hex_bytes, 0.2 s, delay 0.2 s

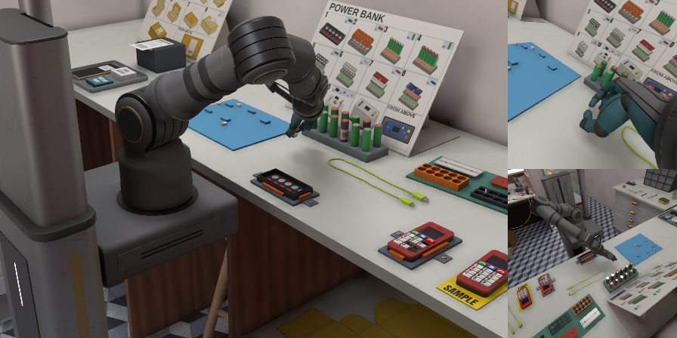R 92 593 1401, -38 88 27, 62 2 79, 4, tips 15 26 91, 16 48 93, 5 36 58. Base. Camera 640, 0 44 90, 100 0 0

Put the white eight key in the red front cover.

5F68896F36B27E6ADBFFF800800800800800800800800800801804800
